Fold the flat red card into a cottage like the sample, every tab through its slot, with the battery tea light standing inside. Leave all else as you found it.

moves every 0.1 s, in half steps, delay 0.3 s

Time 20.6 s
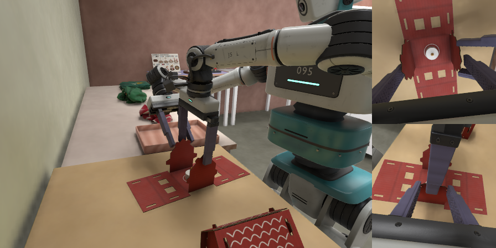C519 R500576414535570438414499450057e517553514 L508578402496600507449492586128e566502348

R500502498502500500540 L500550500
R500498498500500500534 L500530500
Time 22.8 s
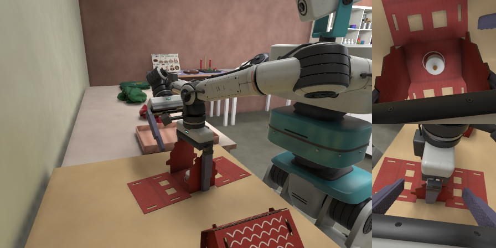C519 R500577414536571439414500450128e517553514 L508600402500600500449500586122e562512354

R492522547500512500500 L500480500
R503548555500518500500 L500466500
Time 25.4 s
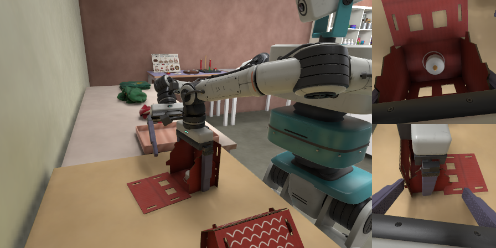C519 R496585417521571433405500470128e523553524 L508600402500600500449500586122e562513354

R491510515 L500486500
R486518524 L500470500
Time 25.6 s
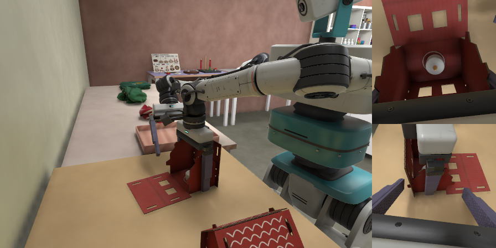C519 R497585417521571432405499470128e524552525 L508600402500600500449500586122e562513354

R479524529500494500500 L500456500e501472504
R473530526500486500500 L502456500
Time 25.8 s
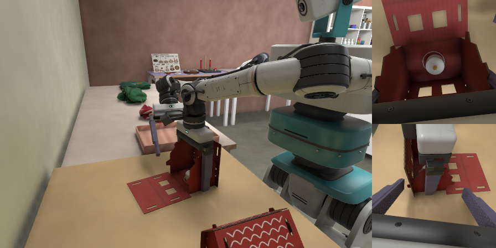C519 R497585418521571432405500470128e524552525 L508600402500600500449500586122e562513354

R470528507500476500500 L500470500
R471522489500468500500 L500486500
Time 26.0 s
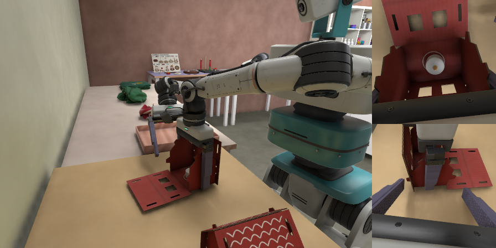C519 R496587420521571432405500470128e525552526 L508597402500600500449500586122e562511353

R473518481502466500500 L500494500
R475516481502466502500 L500496500
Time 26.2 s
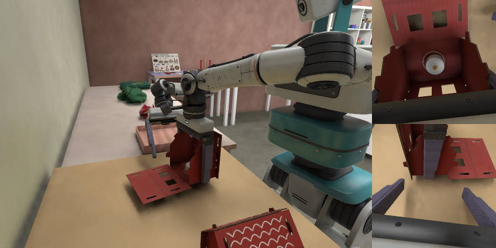C519 R493591423525570433406500465128e525553525 L509592402500600500449500586122e563508353

R479516480500468502500 L500496500
R486514477500474500500 L500496500
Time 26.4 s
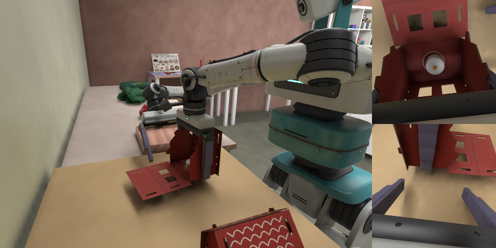C519 R489593422533570437411500454128e521556517 L508590402500600500449500586122e563507353

R501508472502484500500 L500500500
R511502470502494502500 L500506500
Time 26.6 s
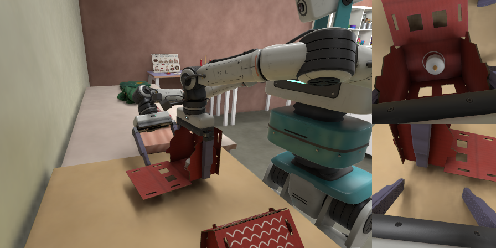C519 R487595420541570442418500442128e516557508 L508590402500600500449500586122e563507353

R510502479 L500524500
R503500492 L500540500
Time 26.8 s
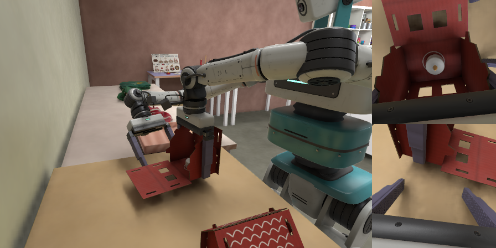C519 R485597418547570446425500434128e512557500 L508589402500600500449500586122e563506353

R502498498 L500546500
R506492501 L502542502
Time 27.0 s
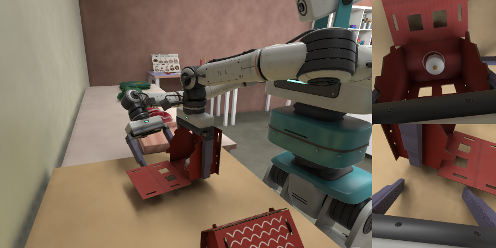C519 R486597415549570448427500432128e512557496 L508590402500600500449500586122e563507353

R519478507 L502528502
R532464512 L504514503
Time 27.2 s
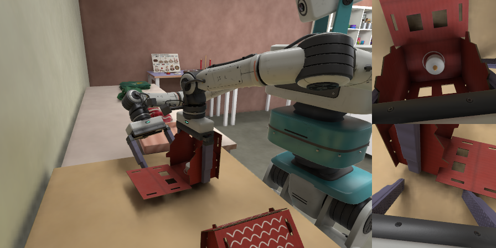C519 R487597414548571448427500432128e512557496 L508594402500600500449500586122e563509353

R539458511498502500500
R539460507498508500489 L502504502
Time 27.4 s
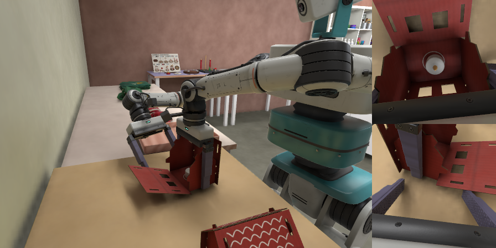C519 R487597414548571449427500432128e512557497 L508599402499600500448500585122e562512353

R535470496498518500500
R531478487498526500484
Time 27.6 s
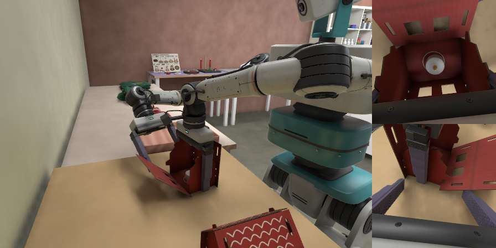C519 R491593415547571448426500432128e513557501 L508600402500600500448500585122e562513353

R523480484498524500500
R516490491498516500500
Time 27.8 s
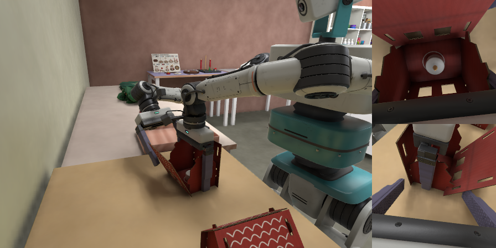C519 R495589416546571447424500435128e514556506 L508600402500600500448500586122e562513353

R507496495498508500500
hold
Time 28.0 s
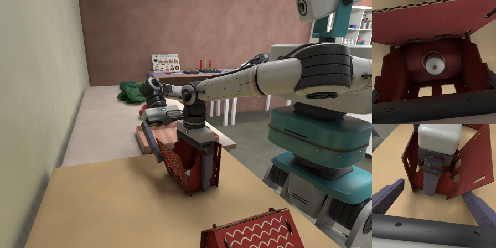C519 R498586415540571442418500443128e517556511 L509600402500600500449500586122e562513353

hold
R500500500500500498476
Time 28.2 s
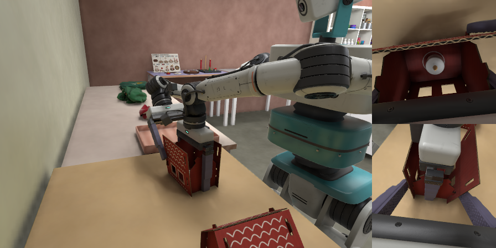C519 R500585414535571439414499449112e518556514 L509600402500600500449500586122e562513353

hold
hold
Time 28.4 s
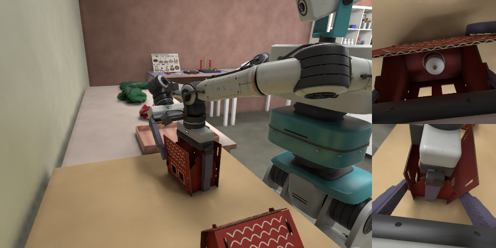C519 R500585414535571439413499450112e519556515 L509600402500600500449500586122e562513353

hold
R498502500500500500496
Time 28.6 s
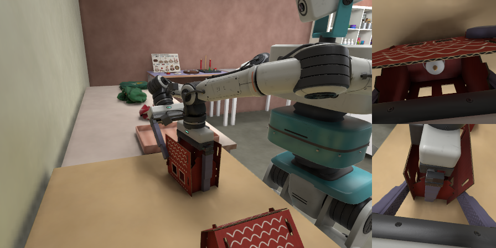C519 R500585414535571439413500450091e519556514 L509600402500600500449500586122e562513353

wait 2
R498502500500500500510 L498504500500500500510
hold
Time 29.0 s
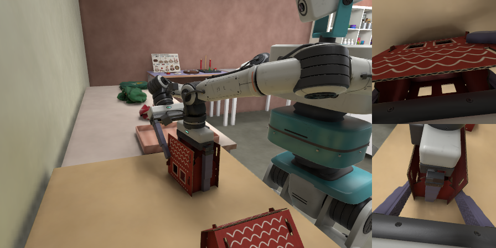C519 R500585414535571439413500450091e519556514 L509600402500600500449500586122e562513353

hold
hold
hold
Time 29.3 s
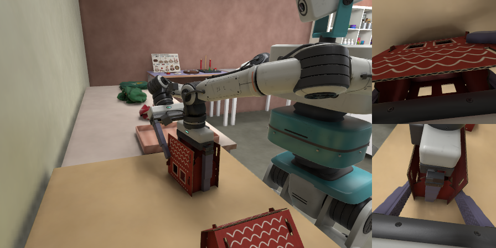C519 R500585414535571439413500450090e519556514 L509600402500600500449500586122e562513353

hold
L500486502e499486506
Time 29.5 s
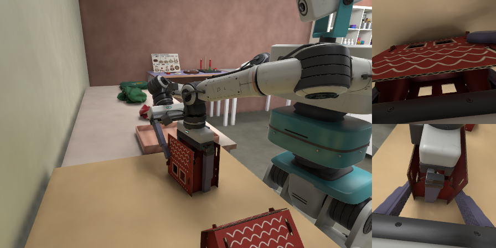C519 R500585414535571439413500450099e519556514 L509600402500600500449500586128e562513353

R500500500 L500454500
L498420500
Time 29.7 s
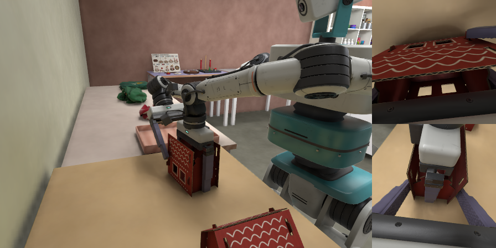C519 R500585414535571439413500450101e519556514 L509600402500600500449500586128e562513353

L498400500
L500394500e511446504
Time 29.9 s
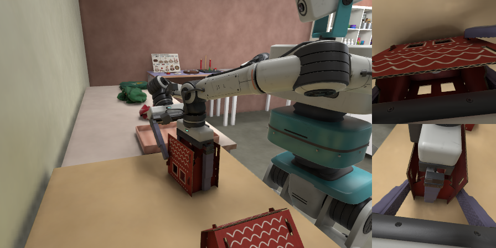C519 R500585414535571439413500450101e519556514 L508598402500600500449500586128e562512354

L500396498e513446508
R502498498 L506412491
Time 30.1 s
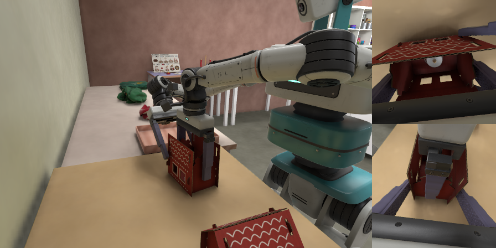C519 R500585414535571439413500450101e519556514 L508588402500600500449500586128e563507353

R503494494 L514438476
R506486487 L529464452
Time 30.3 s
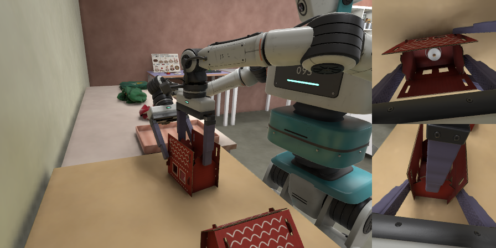C519 R500585414535571439413500450101e519556514 L508576402500600500449500586128e565501353

R512476480502500500500 L543482428
R517466473504500503500 L550494413e547482415
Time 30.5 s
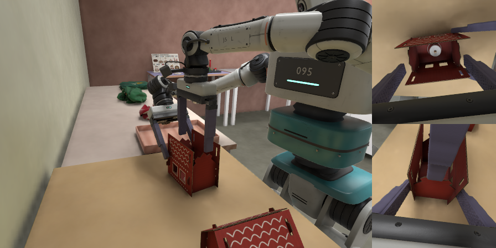C519 R500585413535571439413500450101e519556514 L509567401500600500449500586128e566496353

R520460465504500503500 L553498408e555484418
R523456461504500503500 L552500414
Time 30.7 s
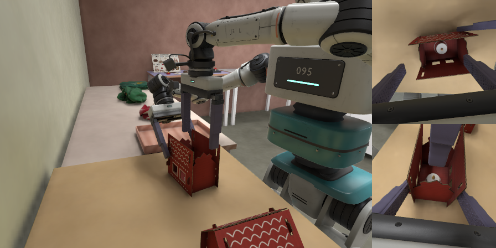C519 R501583412535571439413500450101e518556514 L513564395500600500449500586128e569494348

R523456461 L548500423
R518460467502500500500 L537500437
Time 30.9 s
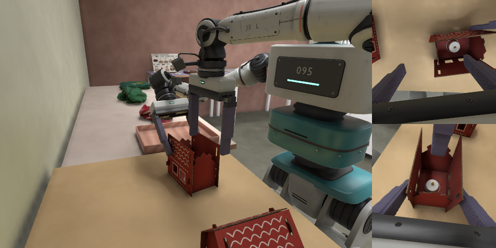C519 R503578408534572440413500450101e516555511 L519563384499600500449500586128e574491338

R514472478502500500500 L526500456
R508486487 L514502476
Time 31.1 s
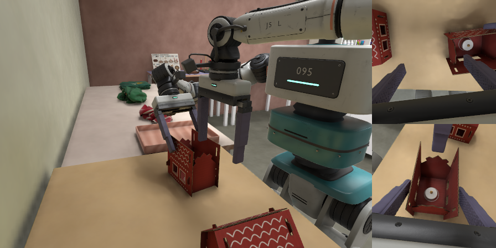C519 R506574404534573441413500450101e514554507 L524563375499600500449499586128e581491329

L506502491
R500498500
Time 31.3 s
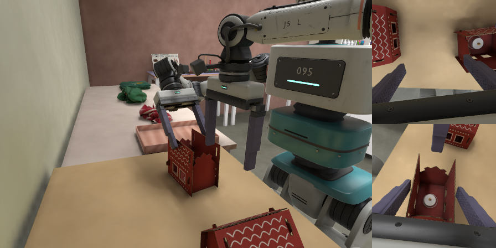C519 R508570400533574442413500450101e512553503 L528563369500600500449499586128e586491323

L500500500
hold
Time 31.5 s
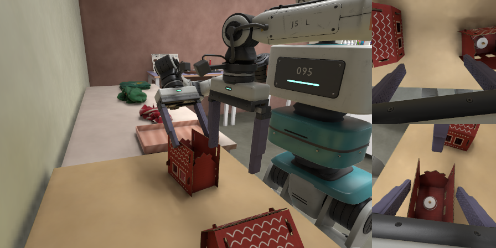C519 R509568399533574442413500450101e511552501 L529563367500600500449500586128e588491320

R500502500500500500470
hold
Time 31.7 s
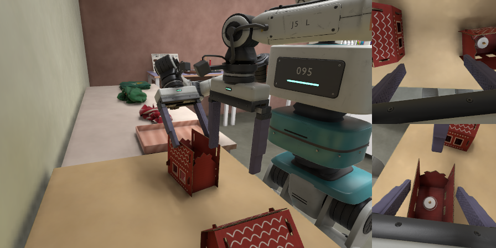C519 R508568399533574442413500450101e511552501 L529563366500600500449500586128e588491320

R502506500500500500460
R502510500500500500460
R500512500500500500460
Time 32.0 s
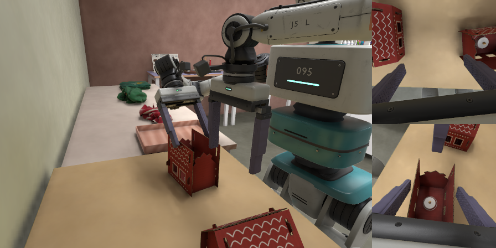C519 R508568399533574442413500450101e511552501 L529563366500600500449500586128e588491320

R500510500500498500460
R500508500502500500490
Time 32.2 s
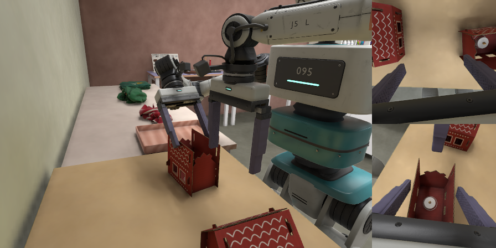C519 R509569399533574442413500450101e511552501 L529563366500600500449500586128e588491320

R500510500502500500490
R500512500502500500490
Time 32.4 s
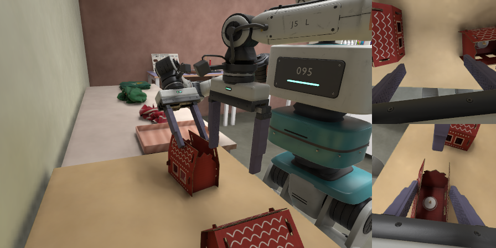C519 R509570399533574441413500450061e511553502 L529563366500600500449500586128e588491320

R500514502
R500512502502500500490
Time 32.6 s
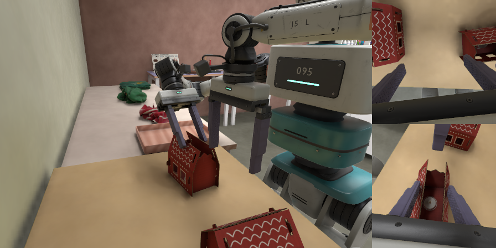C519 R509570399533574441413499450061e511553502 L529563367500600500449500586128e588491320

R500512502502500500490
R500506500502500500490
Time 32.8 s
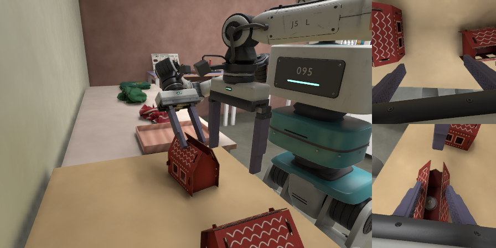C519 R509571399533574441413499450051e511553502 L529563367500600500449500586128e588491320

R500506500502500500490
R500502500500500500490
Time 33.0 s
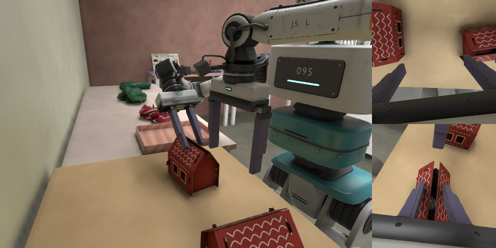C519 R509571400533574442413500450042e512553502 L529563367500600500449500586128e588491320

R500502500500500500490
R500506500502500500490
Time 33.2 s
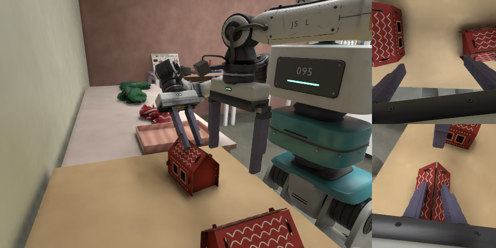C519 R509572400533574442413500450033e512553502 L529563367500600500449500586128e588492320

hold
hold
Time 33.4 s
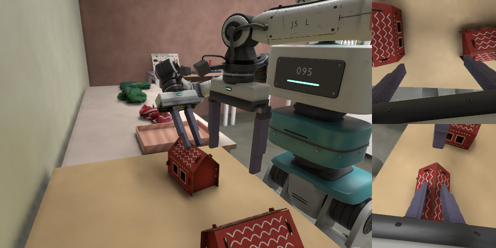C519 R509571399533574441413499450027e512553502 L529563367500600500449500586128e588491320

R500504500502500498518
R500500502502500498527
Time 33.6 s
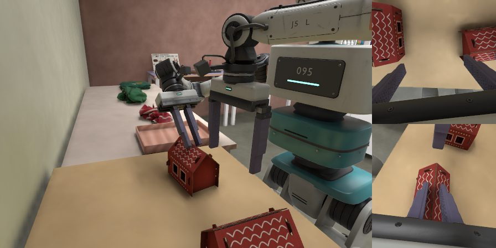C519 R509571399533574441413499450023e511553502 L529563367500600500449500586128e588491320

R497494506 L504496501
R494484511500500502540 L510492500
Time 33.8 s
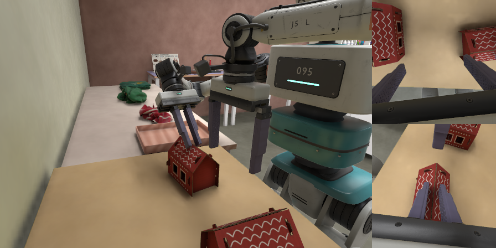C519 R509571399533574441413499450022e511553502 L529563367500600500449500586128e588491320

R488466520500500502526 L520486499
R483454527500500500532 L531482499e522482492
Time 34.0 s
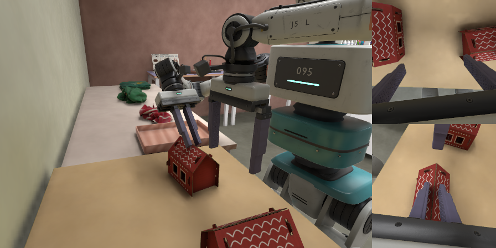C519 R509571400534574442413500450029e511553502 L529563366500600500449500586128e588491320

R482450531 L535480500
R482452531500500500513 L532480502
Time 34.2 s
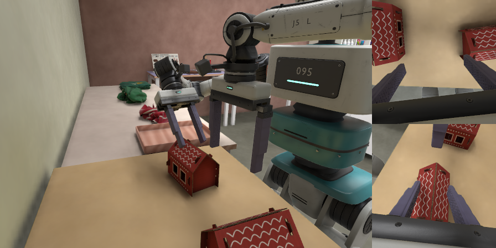C519 R508569401533574442413500450069e511552502 L530562367500600500449500586128e589491320

R486464522 L524484502
R492478513 L514490500
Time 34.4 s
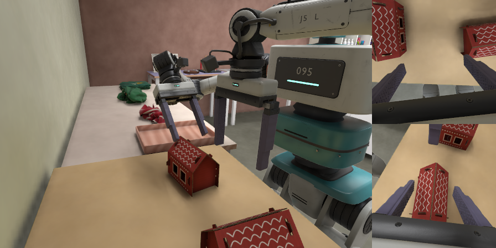C519 R506564404533574442413500450097e511550504 L533560366500600500449500586128e592489319

R497490506
hold
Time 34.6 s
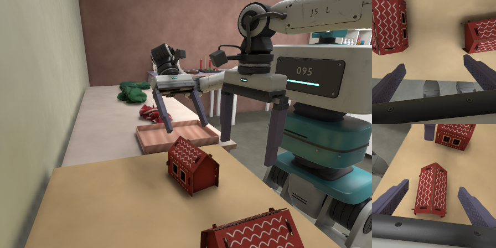C519 R504559407533574442413499450110e510547505 L537558367500600500449500586128e594488318

L500500500
hold
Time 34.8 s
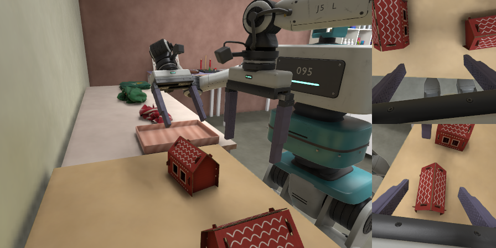C519 R503556409533574442413499450110e510546505 L539557367500600500449500586128e595487317

hold
hold
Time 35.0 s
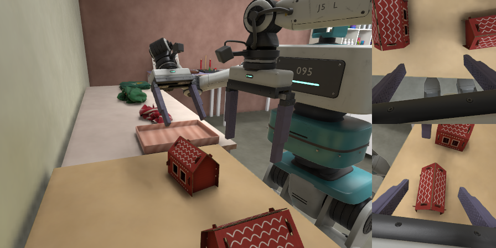C519 R503556409533574442413499450110e510545505 L539557367500600500449500586128e595487317

hold
hold
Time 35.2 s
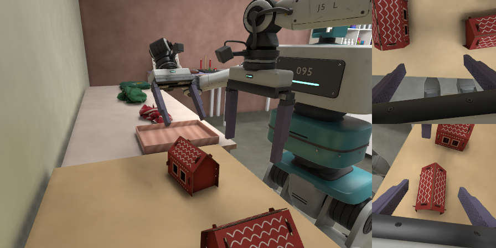C519 R503556409533574442413500450110e510545505 L539557367500600500449500586128e595487317

hold
hold
